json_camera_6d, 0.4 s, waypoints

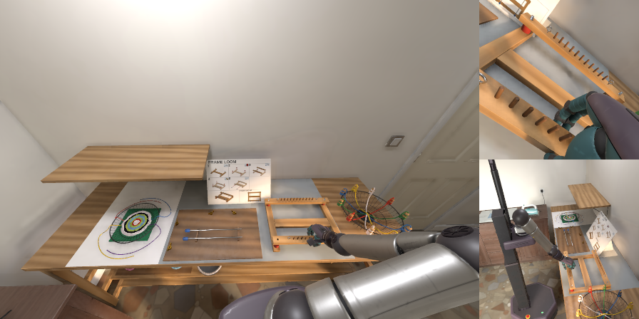R 372 409 815, 1 78 62, -1 -62 78, 30, tips 15 23 124, 24 68 125, 6 68 124, -10 43 56, -22 42 51. Base. Camera 889, 0 -80 -60
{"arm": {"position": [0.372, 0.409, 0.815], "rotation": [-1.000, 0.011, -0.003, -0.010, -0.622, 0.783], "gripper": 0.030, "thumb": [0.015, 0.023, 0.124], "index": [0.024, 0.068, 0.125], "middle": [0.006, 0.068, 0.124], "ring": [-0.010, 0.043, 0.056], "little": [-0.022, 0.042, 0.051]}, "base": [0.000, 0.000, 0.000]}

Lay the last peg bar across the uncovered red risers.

{"arm": {"position": [0.373, 0.410, 0.816], "rotation": [-1.000, 0.011, -0.004, -0.010, -0.623, 0.782], "gripper": 0.015, "thumb": [0.019, 0.057, 0.112], "index": [0.022, 0.052, 0.120], "middle": [0.006, 0.053, 0.119], "ring": [-0.011, 0.043, 0.056], "little": [-0.022, 0.042, 0.050]}, "base": [0.000, 0.000, 0.000]}
